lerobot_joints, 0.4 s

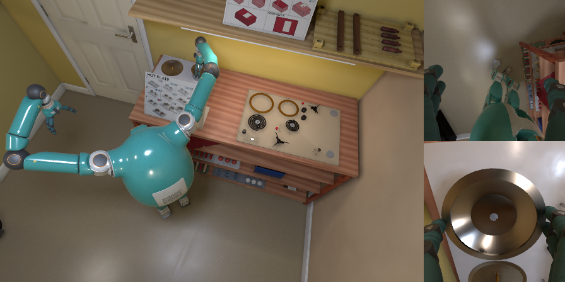R joints 104 81 -116 55 -58 77 35, 495 -580 997, 1 1 -100, -66 75 0, 126, tips 0 -73 146, 12 69 147, -12 70 147. L joints 113 91 -70 108 -60 109 -14, 358 320 1197, 0 0 -100, 47 -88 0, 126, tips 0 75 145, 12 -74 147, -12 -74 147. Torso joints 481. Base. Camera -612 35 2313, 38 -26 -89, -51 -86 3
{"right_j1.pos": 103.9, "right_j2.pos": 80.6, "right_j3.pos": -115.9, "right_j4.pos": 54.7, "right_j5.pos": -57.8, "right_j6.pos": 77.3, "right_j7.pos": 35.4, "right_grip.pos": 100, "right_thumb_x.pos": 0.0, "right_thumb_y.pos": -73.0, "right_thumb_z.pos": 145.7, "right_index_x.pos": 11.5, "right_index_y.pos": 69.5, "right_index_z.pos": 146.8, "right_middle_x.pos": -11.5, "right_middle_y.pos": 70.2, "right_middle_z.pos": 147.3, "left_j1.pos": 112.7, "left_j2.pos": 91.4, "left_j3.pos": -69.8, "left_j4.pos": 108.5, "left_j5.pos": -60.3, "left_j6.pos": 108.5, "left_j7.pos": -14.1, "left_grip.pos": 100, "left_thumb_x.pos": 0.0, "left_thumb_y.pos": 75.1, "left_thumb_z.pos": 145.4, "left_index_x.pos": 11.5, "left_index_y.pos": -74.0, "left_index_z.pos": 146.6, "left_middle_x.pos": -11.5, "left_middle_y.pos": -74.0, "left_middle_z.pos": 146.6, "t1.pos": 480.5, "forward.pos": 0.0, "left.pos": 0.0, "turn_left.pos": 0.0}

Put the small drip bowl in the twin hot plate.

{"right_j1.pos": 101.2, "right_j2.pos": 80.9, "right_j3.pos": -115.3, "right_j4.pos": 55.6, "right_j5.pos": -56.9, "right_j6.pos": 73.9, "right_j7.pos": 35.1, "right_grip.pos": 88, "right_thumb_x.pos": 0.0, "right_thumb_y.pos": -58.8, "right_thumb_z.pos": 149.7, "right_index_x.pos": 11.5, "right_index_y.pos": 53.7, "right_index_z.pos": 150.6, "right_middle_x.pos": -11.5, "right_middle_y.pos": 62.4, "right_middle_z.pos": 149.5, "left_j1.pos": 112.6, "left_j2.pos": 91.5, "left_j3.pos": -69.8, "left_j4.pos": 108.5, "left_j5.pos": -60.3, "left_j6.pos": 108.5, "left_j7.pos": -14.1, "left_grip.pos": 100, "left_thumb_x.pos": 0.0, "left_thumb_y.pos": 75.1, "left_thumb_z.pos": 145.4, "left_index_x.pos": 11.5, "left_index_y.pos": -74.0, "left_index_z.pos": 146.6, "left_middle_x.pos": -11.5, "left_middle_y.pos": -74.0, "left_middle_z.pos": 146.6, "t1.pos": 480.5, "forward.pos": -0.1, "left.pos": -0.1, "turn_left.pos": 0.0}
